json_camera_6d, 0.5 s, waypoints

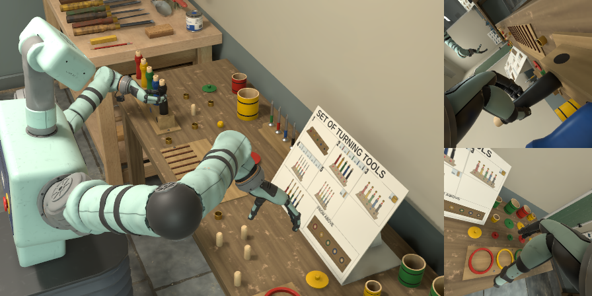R 113 160 1290, 0 81 58, 97 15 -21, 81, tips 13 -10 103, 18 89 104, 3 90 105. L -203 -180 2002, 93 -3 36, -32 -54 78, 18, tips 12 -22 105, 20 -53 106, 6 -53 105. Base. Camera 1146, 0 -81 -58
{"right": {"position": [0.113, 0.160, 1.290], "rotation": [0.260, -0.562, 0.785, 0.965, 0.153, -0.211], "gripper": 0.081, "thumb": [0.013, -0.010, 0.103], "index": [0.018, 0.089, 0.104], "middle": [0.003, 0.090, 0.105]}, "left": {"position": [-0.203, -0.180, 2.002], "rotation": [-0.165, 0.842, 0.514, -0.318, -0.538, 0.780], "gripper": 0.018, "thumb": [0.012, -0.022, 0.105], "index": [0.020, -0.053, 0.106], "middle": [0.006, -0.053, 0.105]}, "base": [0.000, 0.000, 0.000]}

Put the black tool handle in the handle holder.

{"right": {"position": [0.114, 0.160, 1.290], "rotation": [0.260, -0.563, 0.784, 0.965, 0.153, -0.211], "gripper": 0.081, "thumb": [0.013, -0.010, 0.103], "index": [0.018, 0.089, 0.104], "middle": [0.003, 0.090, 0.105]}, "left": {"position": [-0.203, -0.165, 2.012], "rotation": [-0.166, 0.842, 0.514, -0.319, -0.539, 0.779], "gripper": 0.004, "thumb": [0.012, -0.024, 0.104], "index": [0.020, -0.052, 0.105], "middle": [0.006, -0.052, 0.104]}, "base": [0.000, -0.001, 0.000]}
